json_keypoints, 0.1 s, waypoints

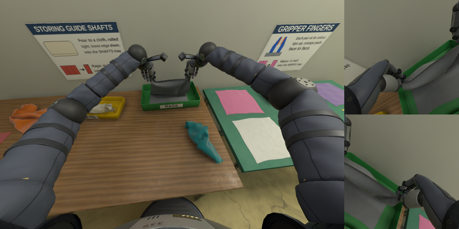R 750 -99 1007, 9 8 -99, 98 17 11, 0, tips 18 47 122, 26 56 126, 5 53 125, -13 49 122, -28 51 109. L 727 114 1007, 11 -6 -99, -99 -5 -10, 0, tips 16 -57 117, 25 -46 124, 3 -51 125, -12 -47 122, -27 -49 110. Base. Head 0 48. Camera 129 0 1366, 67 0 -74, 0 -100 0
{"right": {"points": [738.5, -108.1, 1125.7, 740.1, -100.6, 1005.5, 759.6, -97.1, 1007.7], "thumb": [18.1, 47.1, 121.6], "index": [26.0, 56.1, 125.7], "middle": [4.6, 52.9, 124.5], "ring": [-12.9, 49.1, 121.8], "little": [-27.6, 50.8, 109.5]}, "left": {"points": [713.9, 120.5, 1126.0, 716.6, 113.2, 1005.9, 736.5, 114.2, 1007.9], "thumb": [16.1, -57.5, 117.4], "index": [25.3, -46.4, 123.8], "middle": [3.0, -51.3, 125.1], "ring": [-12.5, -46.8, 121.7], "little": [-27.3, -48.8, 109.6]}, "base": [0.0, 0.0, 0.000], "head": [-0.001, 0.838]}

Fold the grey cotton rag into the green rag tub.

{"right": {"points": [738.6, -108.3, 1125.8, 740.2, -100.9, 1005.6, 759.8, -97.4, 1007.8], "thumb": [18.9, 69.5, 109.4], "index": [19.9, 38.5, 117.5], "middle": [4.2, 47.9, 121.2], "ring": [-12.9, 50.0, 121.8], "little": [-27.5, 51.8, 109.5]}, "left": {"points": [713.9, 120.6, 1126.9, 716.7, 113.6, 1006.7, 736.6, 114.6, 1008.8], "thumb": [19.1, -69.0, 110.4], "index": [20.0, -35.8, 118.7], "middle": [4.4, -43.6, 120.9], "ring": [-12.5, -47.7, 121.7], "little": [-27.2, -49.7, 109.6]}, "base": [0.6, 0.0, 0.001], "head": [0.009, 0.832]}
